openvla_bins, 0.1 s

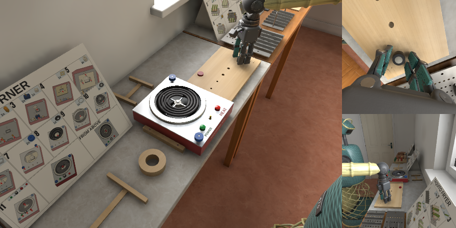R 294 -240 1068, -1 68 73, -19 -72 67, 43. Camera 664, 1 -67 -74

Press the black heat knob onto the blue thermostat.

128 128 128 128 129 129 98
